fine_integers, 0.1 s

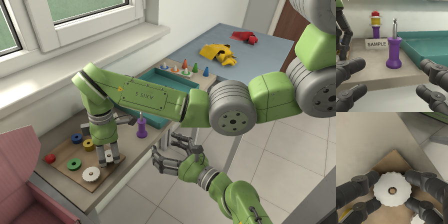R 483 -237 27, 0 0 -100, -37 93 0, 29, tips 19 -22 146, 18 23 146, -18 23 146, -18 -22 146. L 317 -267 46, 71 -69 -10, -70 -72 0, 65, tips 18 41 147, 18 -40 147, -18 -40 147, -18 40 147. Base. Camera 322 164 548, -1 -76 -65, -100 -3 6
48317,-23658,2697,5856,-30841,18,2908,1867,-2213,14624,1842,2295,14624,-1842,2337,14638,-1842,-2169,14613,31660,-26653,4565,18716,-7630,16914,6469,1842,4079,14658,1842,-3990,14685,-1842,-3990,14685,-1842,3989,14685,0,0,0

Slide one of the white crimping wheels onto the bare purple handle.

48308,-23678,3266,5856,-30843,20,1297,1848,-843,14137,1842,313,13876,-1842,293,13879,-1842,-358,13950,31636,-26652,4576,18716,-7634,16916,6487,1842,4143,14692,1842,-4023,14687,-1842,-4023,14687,-1842,4022,14687,-20,9,-1
